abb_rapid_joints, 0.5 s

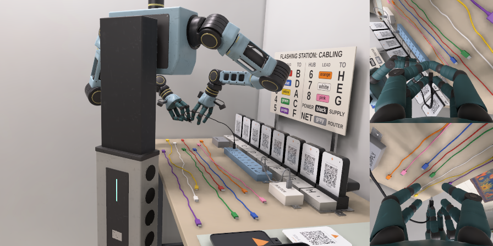R joints 43 48 -74 123 61 -66 -111, 338 -50 163, 1 41 -91, -100 0 0, 38, tips 19 -27 131, 19 27 131, -19 27 131, -19 -28 131. L joints -6 25 -26 121 57 -77 -67, 321 18 162, -1 -71 -70, 21 69 -70, 0, tips 19 1 126, 19 -9 126, -19 -11 131, -19 9 131. Torso joints 840. Base. Camera -944 -726 407, 85 50 -18, 51 -86 3
T_ROB_R: MoveAbsJ [42.5,47.8,-73.5,123.2,61.5,-66.4,-110.7], vmax, fine, tool0;
T_ROB_R: g_MoveTo 38.5;
T_ROB_R: Set_thumb [18.5,-27.5,130.9];
T_ROB_R: Set_index [18.6,27.2,131.0];
T_ROB_R: Set_middle [-18.6,27.2,131.2];
T_ROB_R: Set_ring [-18.6,-27.6,130.7];
T_ROB_L: MoveAbsJ [-6.0,24.6,-25.9,121.2,56.8,-77.3,-67.5], vmax, fine, tool0;
T_ROB_L: g_MoveTo 0.0;
T_ROB_L: Set_thumb [19.0,1.2,125.9];
T_ROB_L: Set_index [18.6,-8.7,125.9];
T_ROB_L: Set_middle [-18.6,-11.1,130.7];
T_ROB_L: Set_ring [-18.6,9.4,130.9];
Set_torso [840.2];
Set_base [0.0,0.0,0.0];

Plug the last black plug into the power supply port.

T_ROB_R: MoveAbsJ [43.6,61.7,-73.0,127.7,64.4,-71.5,-117.1], vmax, fine, tool0;
T_ROB_R: Set_thumb [18.5,-28.0,130.8];
T_ROB_R: Set_index [18.6,27.3,130.9];
T_ROB_R: Set_middle [-18.6,27.6,131.2];
T_ROB_R: Set_ring [-18.6,-28.0,130.6];
T_ROB_L: MoveAbsJ [5.0,24.3,-36.0,124.3,43.7,-92.4,-56.8], vmax, fine, tool0;
T_ROB_L: g_MoveTo 6.6;
T_ROB_L: Set_thumb [19.0,9.8,129.2];
T_ROB_L: Set_index [18.6,-19.1,129.1];
T_ROB_L: Set_middle [-18.6,-6.3,128.8];
T_ROB_L: Set_ring [-18.6,4.5,128.9];
Set_base [0.1,0.1,0.0];
